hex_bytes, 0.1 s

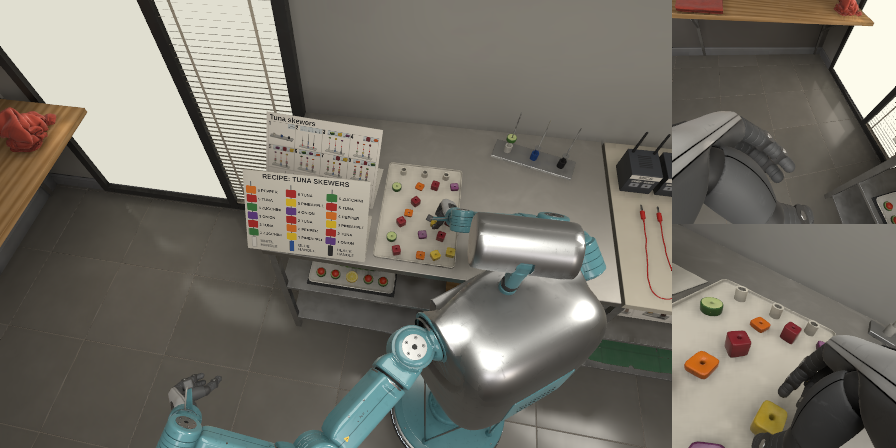R 269 1394 866, -29 95 8, 29 1 96, 27, tips 16 17 124, 15 76 126, 7 44 74. L -367 1093 257, 41 67 62, 90 -42 -14, 36, tips 15 -21 125, 21 -72 126, 4 -72 125. Base. Camera 1433, -5 85 52, 100 6 0

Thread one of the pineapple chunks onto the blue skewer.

7EE801836800800800E0880A83780080A7C4800800800800800800800800800800A00800800800800800800800800800800800800
